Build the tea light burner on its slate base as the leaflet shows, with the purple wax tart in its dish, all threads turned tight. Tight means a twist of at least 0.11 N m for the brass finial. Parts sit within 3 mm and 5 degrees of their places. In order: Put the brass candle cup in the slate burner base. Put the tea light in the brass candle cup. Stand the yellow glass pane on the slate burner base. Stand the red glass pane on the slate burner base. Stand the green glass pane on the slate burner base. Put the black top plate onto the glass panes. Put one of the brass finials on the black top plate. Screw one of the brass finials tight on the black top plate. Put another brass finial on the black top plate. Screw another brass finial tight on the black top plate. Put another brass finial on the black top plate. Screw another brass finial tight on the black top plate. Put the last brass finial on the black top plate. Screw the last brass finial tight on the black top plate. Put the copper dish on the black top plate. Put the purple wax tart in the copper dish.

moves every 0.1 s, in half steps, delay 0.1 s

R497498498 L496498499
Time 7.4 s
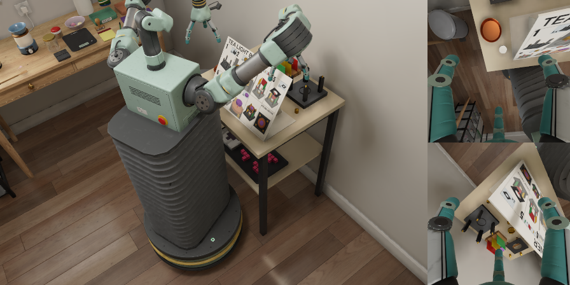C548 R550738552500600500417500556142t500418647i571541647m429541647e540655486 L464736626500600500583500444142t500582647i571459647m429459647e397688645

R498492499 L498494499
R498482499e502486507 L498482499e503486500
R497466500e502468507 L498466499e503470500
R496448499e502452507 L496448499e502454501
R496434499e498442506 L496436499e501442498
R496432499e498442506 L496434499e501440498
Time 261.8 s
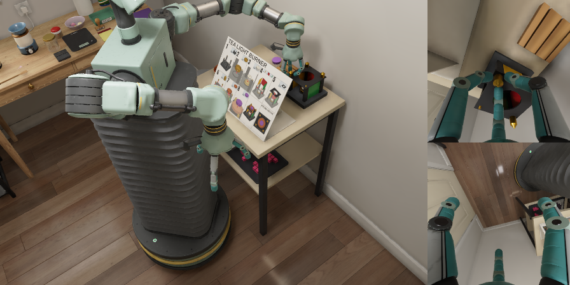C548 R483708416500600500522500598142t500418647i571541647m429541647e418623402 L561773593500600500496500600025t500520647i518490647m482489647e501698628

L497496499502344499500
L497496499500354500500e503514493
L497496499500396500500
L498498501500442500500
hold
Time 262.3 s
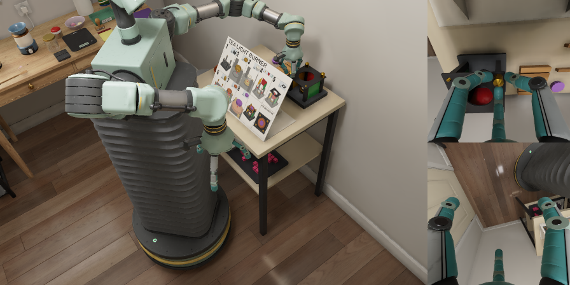C548 R483707416500600500522500598142t500418647i571541647m429541647e418623402 L561773593499600500412499547025t500520647i518490647m482489647e501701628

hold
hold
hold
Lt500495500i496503500m505503500
L497496499
Lt500495500i495503500m505503500
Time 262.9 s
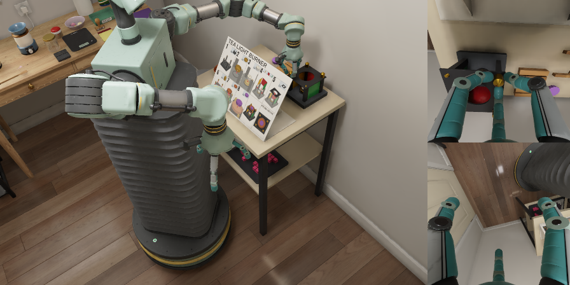C548 R483707416500600500522500598142t500418647i571541647m429541647e418623402 L561773593499600500407499538020t500518647i516491647m484491647e501701628

Lt500499500i499500500m505503500
Lt500499499i498501499m502501499
Lt500488494i485509491m515509491
Lt500479489i474515483m525514482
Lt500479488i474515481m525515481
L497496499499526498500i475515482
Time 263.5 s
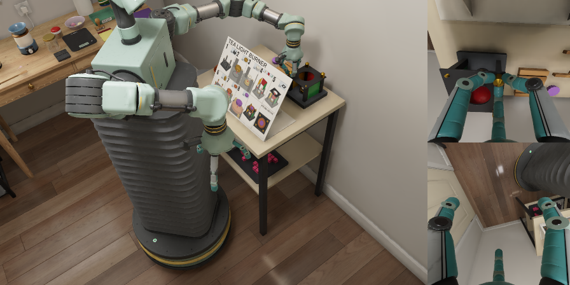C548 R483707416500600500522500598142t500418647i571541647m429541647e418623402 L561773593499600500408499538014t500515646i514492646m488493647e501701628

L497496499499570498500
L497496499500610500500
L497496499500634500500
L497496499500642500500t500479488i474516481m526516480
L497496499500646500500t500476485i471518477m529517476
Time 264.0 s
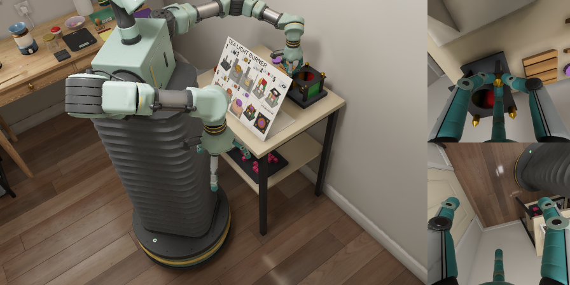C548 R483707416500600500522500598142t500418647i571541647m429541647e418623402 L561773593500600500437500578013t500514646i513492646m489493646e501700628

L497496499500646500500t500474484i468520474m532519473
L497496502500646500500t500473483i467521472m533520471
L497496502500646500500
L497494502500646500500
L497494502500646500500
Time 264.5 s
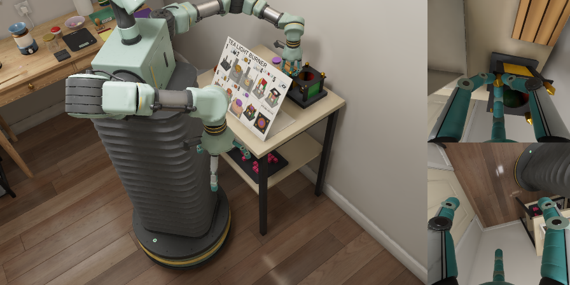C548 R483707416500600500522500598142t500418647i571541647m429541647e418623402 L561773593500600500536500593012t500514646i512492646m489493646e501697628

L497496502500644500500
L497496502500644500500
L498494501500644500500
L499494503500646500500
L499496503500646500500
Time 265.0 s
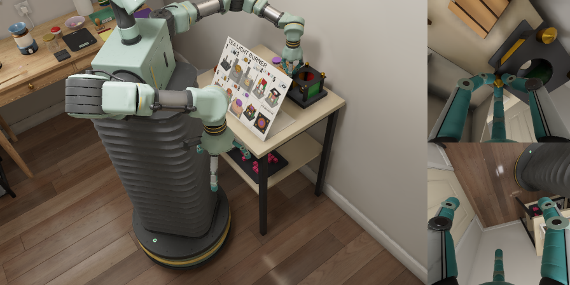C548 R483707416500600500522500598142t500418647i571541647m429541647e418623402 L561773593500600500597500526012t500514646i512492646m488493646e502694627

L499494503500646500500
L499494503500646500500e508482490
L499494503500646500500
L499494503499646498500
L499494503499646498500
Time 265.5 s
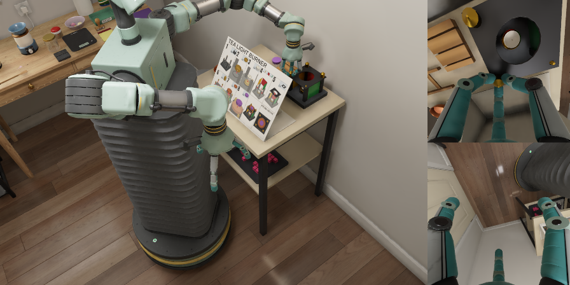C548 R483708416500600500522500598142t500418647i571541647m429541647e418624402 L561773593499600500563501422012t500514646i512492646m488493646e503691627

L499494503500646500500
L499494503500640500500t500473482i469521472
L501494502500630500500
L500494500500616500500
L500494500500602500500
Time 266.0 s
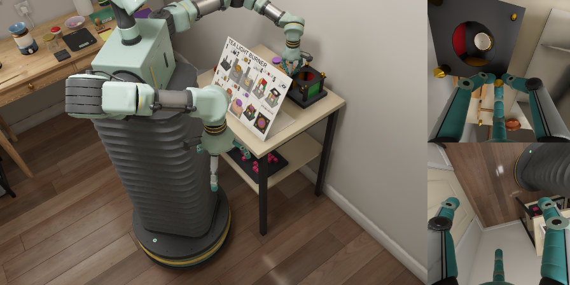C548 R483707416500600500522500598142t500418647i571541647m429541647e418624402 L561773593499600500467500406012t500514646i512492646m488494646e503689626

L498494501500586500500
L498494501500568500500i471524473m535516470
L497494502500550500500i473525473m537514470
L497494502499534498500
L497494502499522498500
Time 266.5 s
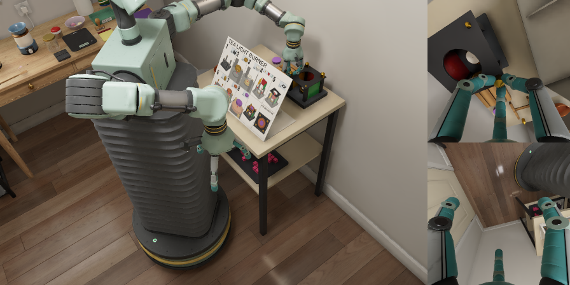C548 R483708416500600500522500598142t500418647i571541647m429541647e418624402 L561773593499600500422500438012t500514646i509490645m486497646e504688626

Li474526474m538512470
hold
hold
Li475527474m538511470
hold
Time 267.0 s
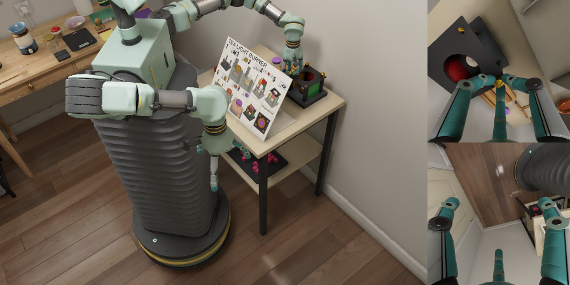C548 R483707416500600500522500598142t500418647i571541647m429541647e418624402 L561773593500600500414500448012t500514646i510490646m486497646e504688626

L497494502500502500500
L497494502500508500500t499473483i475528474m539511470
L497494502500512500500
L498494501502516499500t499473482i476529473m539510469
L498494501502516499500
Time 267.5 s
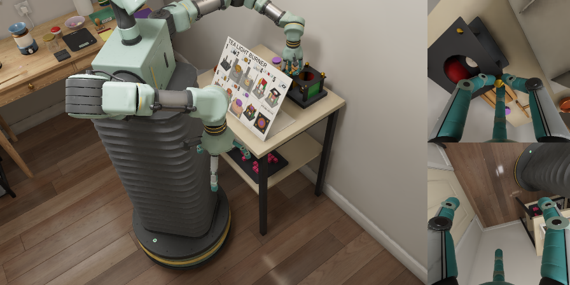C548 R483707416500600500522500598142t500418647i571541647m429541647e418624402 L561773593499600500413499451012t500514646i510491646m486496646e504688626

L498494501500514500500
Lt499473483i476530473m540509470
Lt499473483
Lt499473482m540509469
Lt499473482m540508469
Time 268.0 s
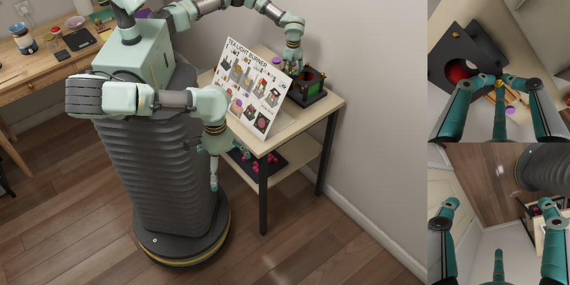C548 R483707416500600500522500598142t500418647i571541647m429541647e418624402 L561773593499600500409499458012t500514646i510491646m487496646e504687626

Lt498473482i476531472
Lt498473482
Lt498473482
L497494502501506497500t498473482m540507469
L497494502501514497500t498473482i476532472
L498494501500522500500t498473482
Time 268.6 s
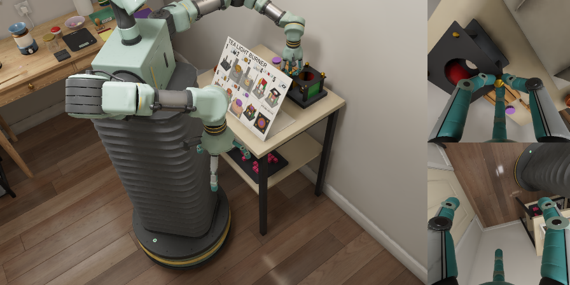C548 R483707416500600500522500598142t500418647i571541647m429541647e418624402 L561773593499600500409499458012t500514646i511491646m487496646e504688626

L498494501500524500500t498473482
L498494501500522500500t498473482m541507469
Lt498473482i477532471m541506469
L498494501500510500500t498473482i477533471
Lt498473482
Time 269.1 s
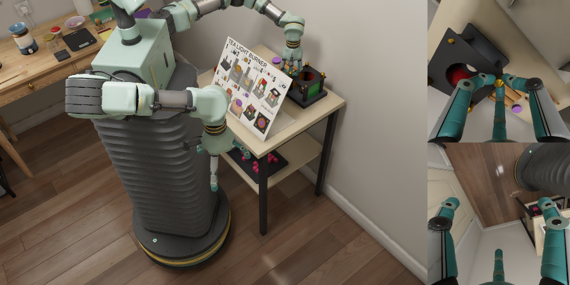C548 R483707416500600500522500598142t500418647i571541647m429541647e418624402 L561773593500600500405500470012t500514646i511492646m487496646e504687626

Lt498473482
Lt498472482m541505469
Lt498472482i477534471
Lt498473482
Lt498479487i479527478m534506476
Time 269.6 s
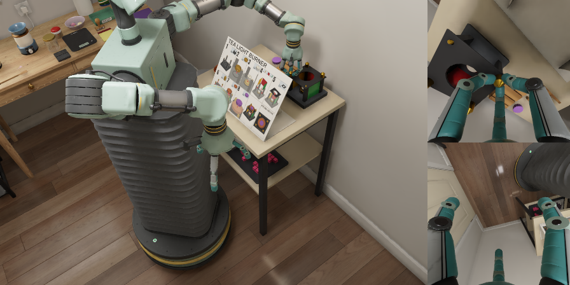C548 R483707416500600500522500598142t500418647i571541647m429541647e418624402 L561773593499600500404499472012t500514646i511492646m487496646e504687625

Lt499492497i492508495m512503495
Lt500501500i501500500m500499500
Lt500502500i502499500m499498500
Lt500502499i503499499m498497499
Lt500503499i503499499m497497499
Lt500506500i506498500m494495500
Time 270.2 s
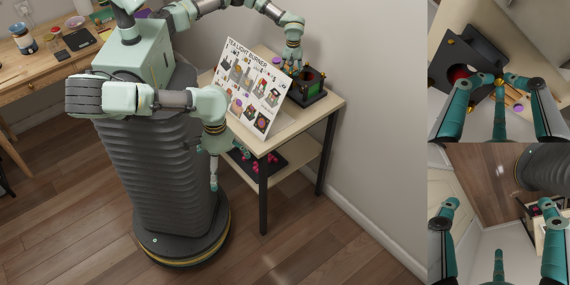C548 R483707416500600500522500598142t500418647i571541647m429541647e418624402 L561773593500600500404500472019t500518646i514490646m485494646e504687626

Lm496495501
Lt500502501i504499501
hold
L496494500
L496476500
L495454503500498500500
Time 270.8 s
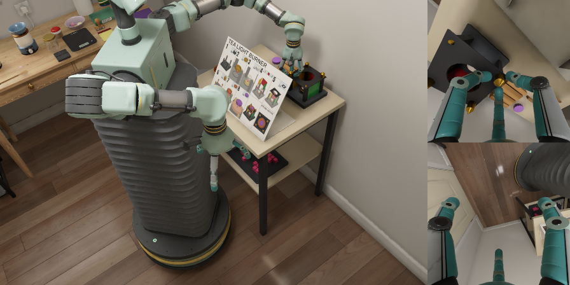C548 R483707416500600500522500598142t500418647i571541647m429541647e418624402 L561773593499600500404500473030t500523647i519488647m480489647e504687626

L489430513500486500500
L479424534500468500500
L458448570500436500500
L438484603500408500500
L426516625500388500500
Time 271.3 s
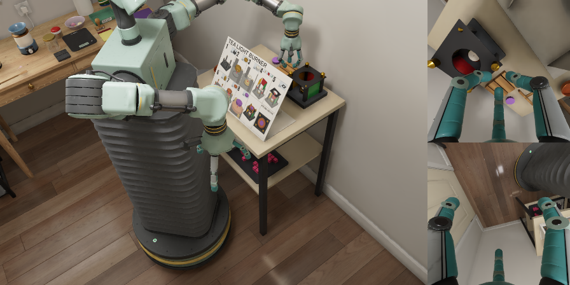C548 R483707416500600500522500598142t500418647i571541647m429541647e418624402 L559762596500600500407500463029t500523647i519488647m480489647e499681631

L421530632500378500500
L419534633500376500500
L420534630500376500500
L420532630500376500500
L420532630502376499500
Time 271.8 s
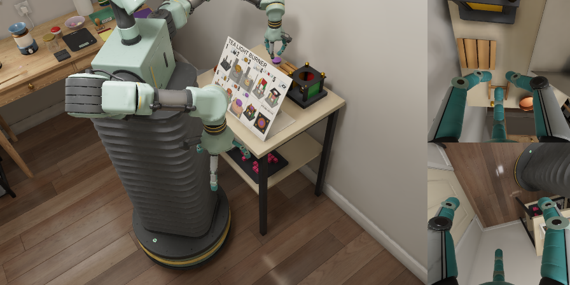C548 R483707417500600500522500598142t500418647i571541647m429541647e418624402 L543767625500600500472499404029t500523647i519488647m480489647e480686649

L421532632503376501500
L419534633501376502500
L418534631500376500500
L420534630500378500500
L425542623502384499500
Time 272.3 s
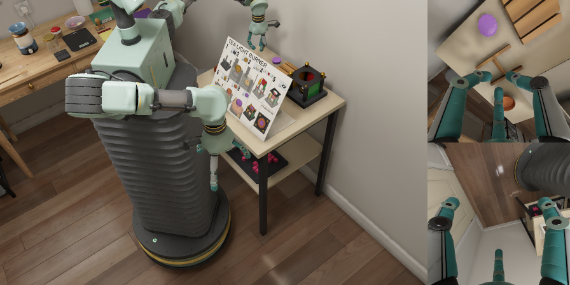C548 R483707417500600500522500598142t500418647i571541647m429541647e418624402 L527775653500600500557500418029t500523647i519488647m480489647e461689658

L432552611502396499500
L449556582502422499500
L469552549502452499500
L486536523500476500500
hold
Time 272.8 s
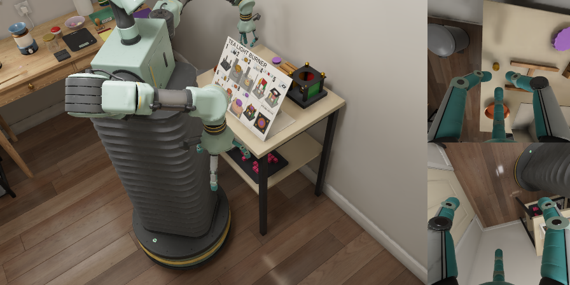C548 R483707417500600500522500598142t500418647i571541647m429541647e418624402 L514786674500600500596500472029t500523647i519488647m480489647e455691661

hold
hold
hold
hold
L497496499
